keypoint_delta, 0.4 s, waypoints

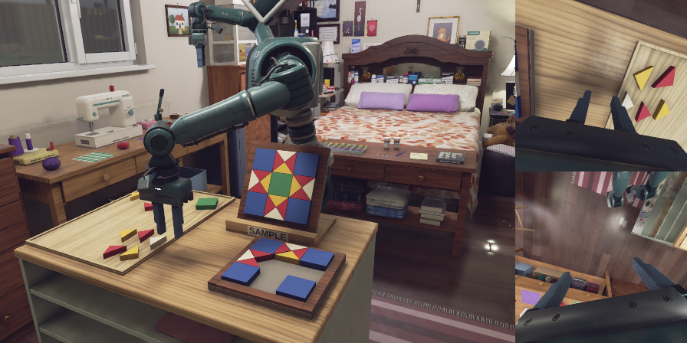R -237 81 1736, 0 100 0, 4 0 -100, 110. L -208 395 813, 0 100 0, -90 0 43, 36. Base. Camera 461, -1 31 95, 100 3 0

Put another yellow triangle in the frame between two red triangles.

R500500500 L385505575499501499500501501
